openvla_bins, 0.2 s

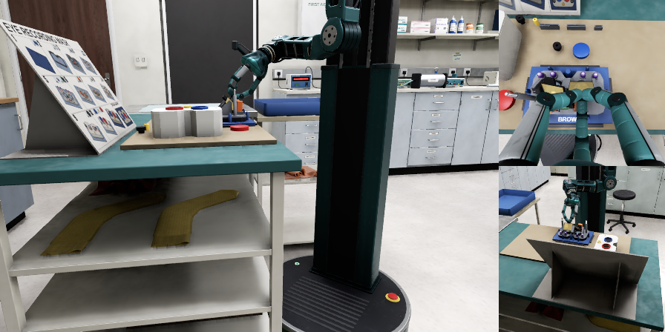R -56 -247 1114, -65 76 11, 25 7 97, 3, tips 0 -8 150, 7 4 150, -12 7 153. Base. Camera 1014, -1 -97 -26

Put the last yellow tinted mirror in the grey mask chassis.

128 128 128 128 128 128 6 128 116 133 141 135 135 114 136 136 128 128 128
